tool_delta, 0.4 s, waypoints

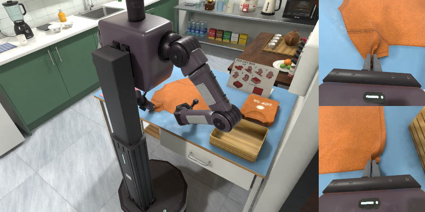R 161 921 961, 38 82 42, 75 0 -67, 3. L -105 921 1102, 38 82 43, 75 0 -66, 7. Base. Camera 1739, -4 63 77, 100 6 0

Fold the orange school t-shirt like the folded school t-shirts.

R499508501500500500523 L499500501500500500519 B500500500
